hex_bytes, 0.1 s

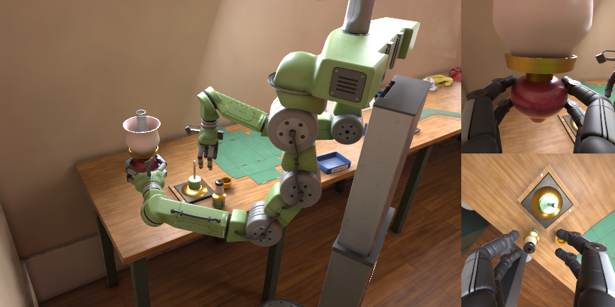R -48 785 1237, -1 100 0, 17 0 99, 60, tips 18 -38 147, 18 38 147, -18 38 146, -18 -38 147. L -256 709 1080, -32 -1 95, 95 0 32, 71, tips 19 45 147, 18 -43 146, -18 -41 147, -18 43 147. Base. Camera 972, 3 52 86, 100 -5 0

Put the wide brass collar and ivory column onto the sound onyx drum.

7537A68867FE7FE7D28728008008008008008008008008008008008008028047FE8008008008D0800800800800800800800800800800800800800800800
